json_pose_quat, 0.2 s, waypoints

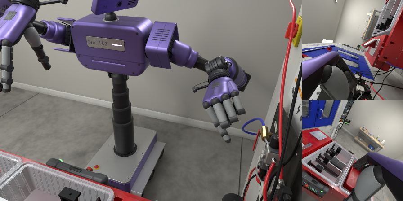R 763 38 1325, 0 0 -100, 100 0 0, 168, tips 26 -18 216, 37 182 218, 7 183 219, -22 184 213, -49 181 180. L 603 780 1119, 49 51 -71, -87 21 -45, 0, tips 37 -77 141, 30 -82 217, 11 -76 130, -17 -70 116, -39 -68 105. Camera 1326 747 1680, -80 -30 -52, -36 93 0
{"right": {"position": [0.763, 0.038, 1.325], "rotation": [0.000, 0.708, 0.707, -0.001], "gripper": 0.168, "thumb": [0.026, -0.018, 0.216], "index": [0.037, 0.182, 0.218], "middle": [0.007, 0.183, 0.219], "ring": [-0.022, 0.184, 0.213], "little": [-0.049, 0.181, 0.180]}, "left": {"position": [0.603, 0.780, 1.119], "rotation": [0.383, -0.628, 0.677, 0.020], "gripper": 0.000, "thumb": [0.037, -0.077, 0.141], "index": [0.030, -0.082, 0.217], "middle": [0.011, -0.076, 0.130], "ring": [-0.017, -0.070, 0.116], "little": [-0.039, -0.068, 0.105]}}

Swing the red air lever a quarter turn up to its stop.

{"right": {"position": [0.764, 0.038, 1.325], "rotation": [0.001, 0.708, 0.707, 0.000]}, "left": {"position": [0.614, 0.786, 1.102], "rotation": [0.452, -0.601, 0.659, 0.019], "index": [0.030, -0.084, 0.218]}}
